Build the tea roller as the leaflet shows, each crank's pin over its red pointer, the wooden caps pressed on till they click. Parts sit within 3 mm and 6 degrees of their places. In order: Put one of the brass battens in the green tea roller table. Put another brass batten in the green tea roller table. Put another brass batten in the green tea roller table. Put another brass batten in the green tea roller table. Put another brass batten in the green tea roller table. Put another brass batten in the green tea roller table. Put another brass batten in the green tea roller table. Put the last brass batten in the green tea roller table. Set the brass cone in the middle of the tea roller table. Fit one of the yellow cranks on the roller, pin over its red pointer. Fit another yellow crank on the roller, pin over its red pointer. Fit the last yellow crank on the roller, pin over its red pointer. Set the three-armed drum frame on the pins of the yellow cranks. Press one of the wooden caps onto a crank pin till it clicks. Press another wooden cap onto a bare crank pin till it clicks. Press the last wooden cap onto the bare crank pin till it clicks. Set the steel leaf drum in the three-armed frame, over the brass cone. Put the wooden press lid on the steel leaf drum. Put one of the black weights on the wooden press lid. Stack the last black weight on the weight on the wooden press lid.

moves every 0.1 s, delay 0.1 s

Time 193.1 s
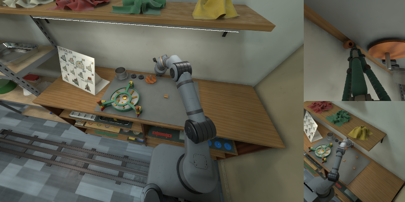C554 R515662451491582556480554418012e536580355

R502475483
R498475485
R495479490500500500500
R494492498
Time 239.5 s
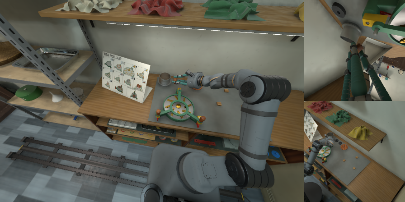C554 R548635399441551563512582445029e589561306

R508498490514489507500
R508499490514489506500
R509500490514489506500
R509500490514489507500
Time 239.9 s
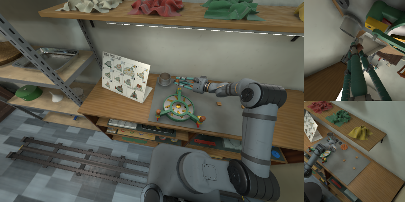C554 R551634395427531560511593465029e597571307

R509500489514490507500e518534505
R508500489513490506500e516535505
R507499488513490506500
R507500491511491506500
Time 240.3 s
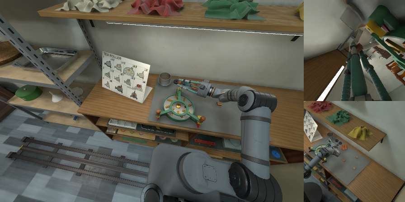C554 R555634390416512553506599486029e604584310

R506502493508493505500
R503507496505496503500
R501511497503498501500
R500510499
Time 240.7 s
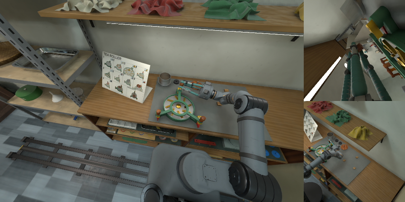C554 R557635387410500544500600499029e608595313

R500505500
R500502500
hold
hold
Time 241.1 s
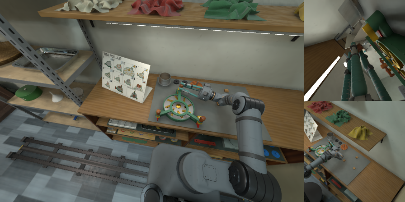C554 R557638386410499544500600500029e609598314

hold
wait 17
R500502500
R499503500499500499500
R499504500
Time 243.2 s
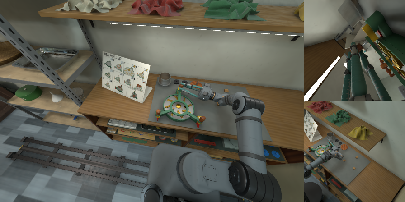C554 R557638386410500544500600500029e609598314

R499503500
R500504500
R501504500
R500505500
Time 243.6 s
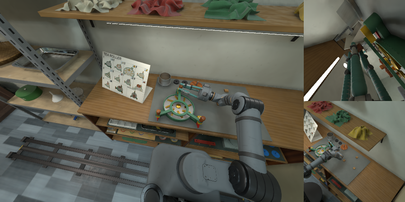C554 R557640386410501544501600499029e609598314

R500505500
R500505500
R500504500
R500504500
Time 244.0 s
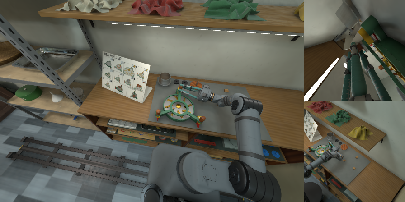C554 R557642386410501544500600499029e609600315

R500504500
hold
R500501500
hold
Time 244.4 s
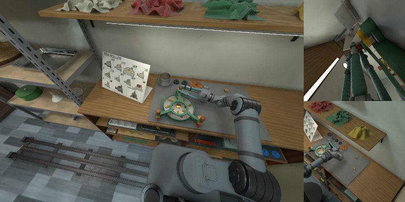C554 R557644386410501544500600499029e609601315

R500501500
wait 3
R500502500
R500503500
R500505500
R500507500
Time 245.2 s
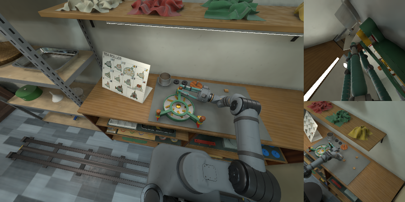C554 R557644386410500544500600500029e609601316

R500509500
hold
hold
hold
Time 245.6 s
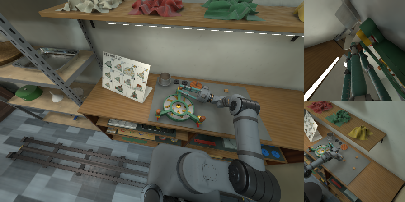C554 R557644387410499544499600500029e609603316

R500509500
R500511500
R500513500
R500513500
R500514500
hold
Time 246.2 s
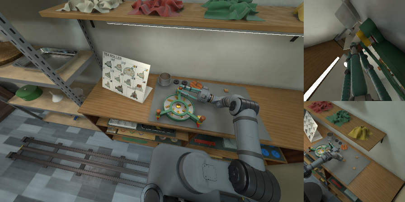C554 R557644387410498544498600501029e609603317

hold
R500509500
R500505500
R500502500
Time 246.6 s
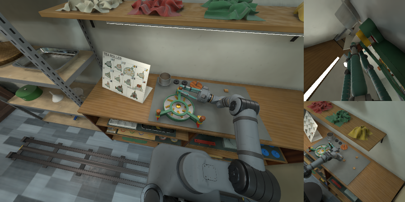C554 R557644387410499544499600501029e609603316

R500500500498500498510
R500499500
hold
hold
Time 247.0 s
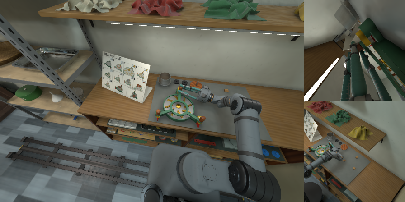C554 R557644386410501544500600499039e609601315

R500500500
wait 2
R508500496
R516500493
R525498489499501499500
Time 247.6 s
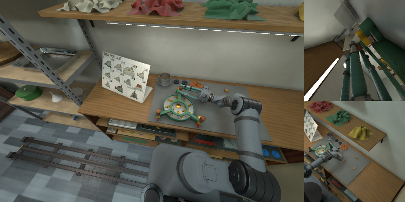C554 R558644385410501544501600499039e610600315

R528495488497502498500
R518489494492505495500
R502485503488507493481
R492482508486508491500
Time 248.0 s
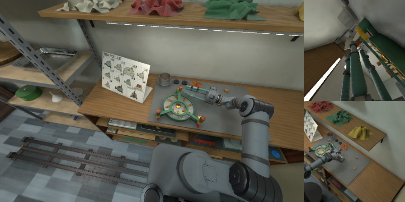C554 R568641382412507548504600493039e614594309

R492482509486508491500
R493484508486509491500
R492488509486509491500
R489491510485509491500
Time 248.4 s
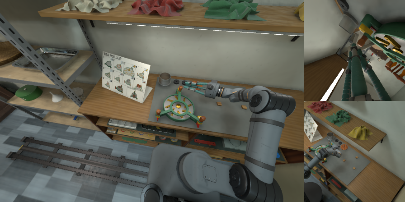C554 R565634385421529555515595471020e607574303

R487494511485508491500
R486496512486509491500
R486499512486509491500
R484501512485509491500
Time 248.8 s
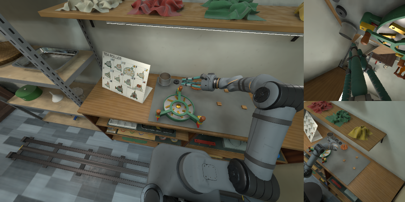C554 R560631390434550556521584449020e598561301

R484503514485509491500
R484504513485510491500
R484504513486510491500
R484504512486510491500
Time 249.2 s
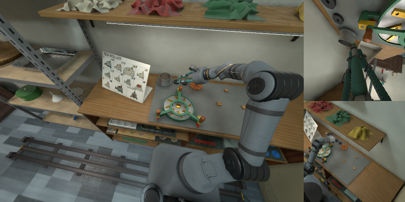C554 R553631395449570550524567430020e588554305

R483504513485510491500
R484504513485510491500
R484504512485510491500
R485504511486509491500
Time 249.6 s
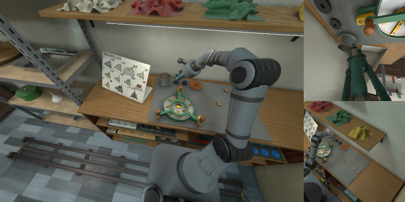C554 R546632401465585540520548415020e576551316

R485503512486510490500
R484503512485510490500
R483503512485510490500
R484504511486509491500
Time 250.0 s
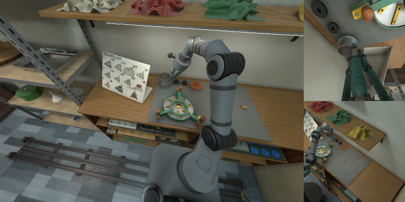C554 R539633407482595524513527405020e562556331

R484503511486509491500
R486503510488508492500
R487505507490506494500
R492509503494504497500
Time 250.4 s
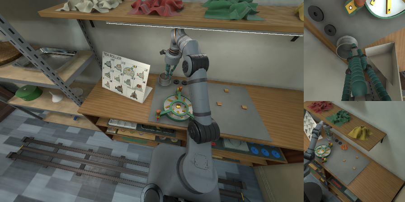C554 R532634412497600506502506400020e545568349

R496513501497502498500
R500510500
R500506500
R500503500
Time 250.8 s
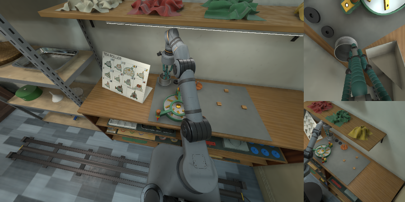C554 R530638413501600500499500400020e539576355

hold
hold
hold
R499506499
R499514499499500500500
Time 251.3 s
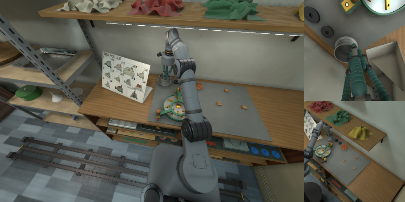C554 R530639413501600500499500400020e539576355

R500522500
R500527501
R500523500
R500516500e506504498
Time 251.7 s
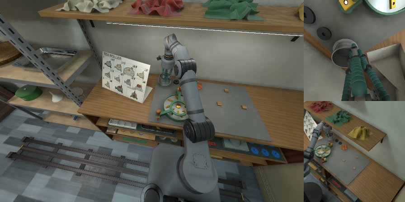C554 R530647412501600499499499400020e540577355

R500509500e505504499
R500505500
hold
hold
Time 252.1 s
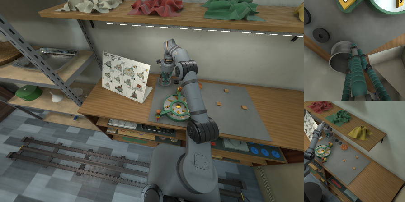C554 R530653412501600500499500400020e542579355

hold
R500500500500500500480
hold
hold
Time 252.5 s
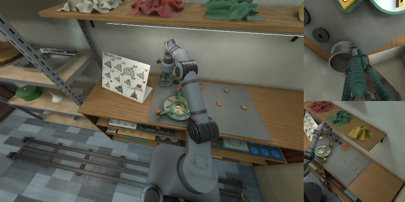C554 R530653412501600500499500400019e542579355

hold
hold
hold
hold
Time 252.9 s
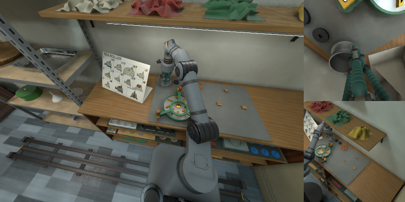C554 R530653412501600500499500400007e542579355

hold
hold
hold
R501492500
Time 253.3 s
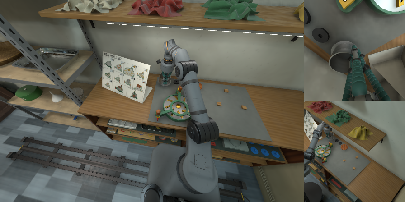C554 R530653412501600500499500400007e542578355

R501484499
R500474494
R500468486
R502473471
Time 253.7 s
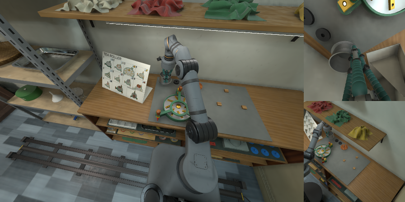C554 R530645410501600499499499400007e542576354

R504483457
R506488450
R505490449
R504491449
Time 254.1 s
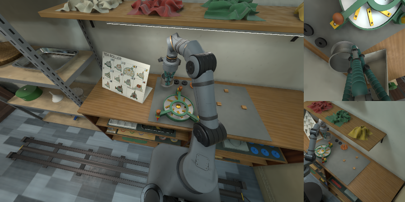C554 R532638392501600500499500400007e548560339

R504490449
R504490449
R504490450
R504490450
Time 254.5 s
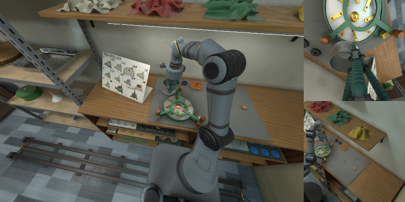C554 R533634370500600501499501400007e555549319

R504490450
R504490450
R505491450
R506491450
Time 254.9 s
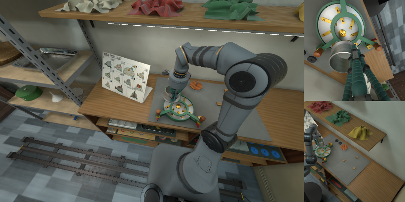C554 R535630348500600501499501400007e563542301

R509492452
R517497465
R525503482
R525508501
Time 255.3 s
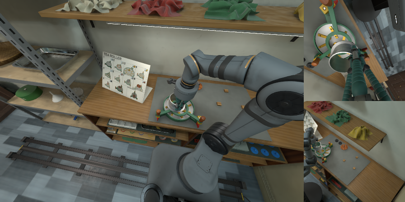C554 R541628331500600500499500400007e573539285

R520510514
R511512514
R505512507
R502508502
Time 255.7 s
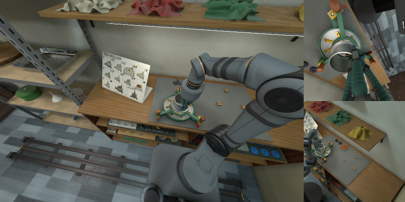C554 R549634334500600499499499400007e574540285

R501503500
R500501500
hold
R499499500
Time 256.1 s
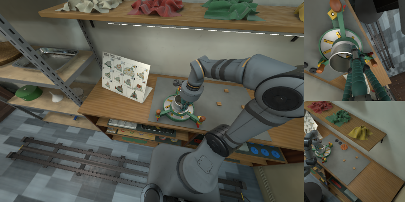C554 R549636335500600499499499400007e574540286

hold
R500499500501500500500
hold
R500500500501500500500
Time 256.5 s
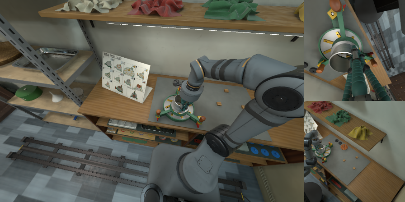C554 R549636335500600500499500400007e574540286

R500502500502500500500
R500504500503500500500
R500504499
R500504500
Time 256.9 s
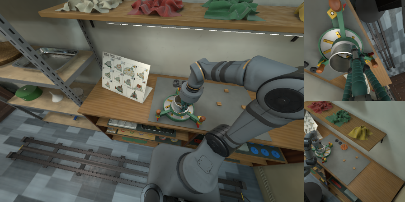C554 R549637335500600502499502400007e574540285

R500504501
R501505500
R501505500
R500504500
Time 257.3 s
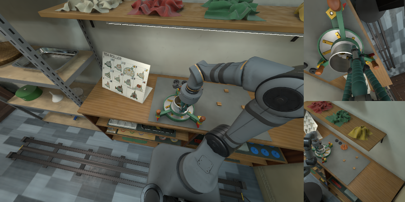C554 R549639335500600502499502400007e574540286

R500504500
R500504500
R500502500
hold
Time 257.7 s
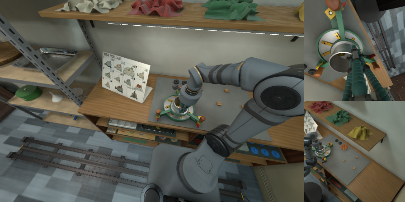C554 R549642335500600502499502400007e573540287

hold
R500500500500500500510
R500500500500500500509
hold
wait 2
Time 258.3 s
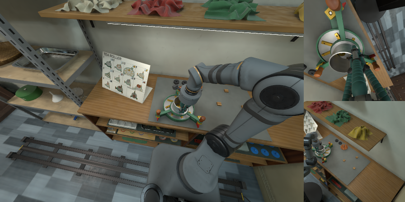C554 R549642335500600502499502400007e573540288

hold
hold
hold
hold
hold
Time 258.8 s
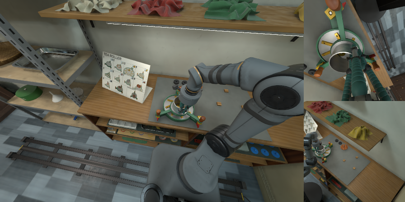C554 R549642335500600502499502400016e573540287

R500492499
R500482499
R501471499
R505467501
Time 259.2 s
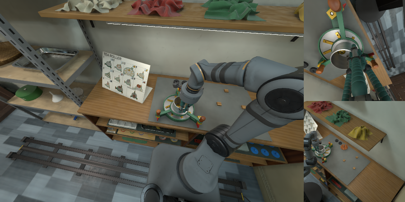C554 R549636334500600502499502400016e574540285

R520477509
R537491517500500499509
R549502522
R550508523501500499500e511503511
